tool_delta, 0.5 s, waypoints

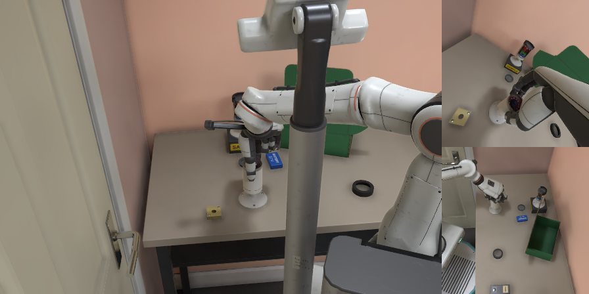R 49 735 989, -1 100 0, 11 0 99, 45, tips 22 32 176, 34 98 178, 9 99 178, -15 61 80, -31 59 73. Base. Camera 854, -3 56 83, 100 5 0

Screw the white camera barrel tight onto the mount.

R499498499499499616486t501524494i497484496m499484494r500501500l501500500 B500500500
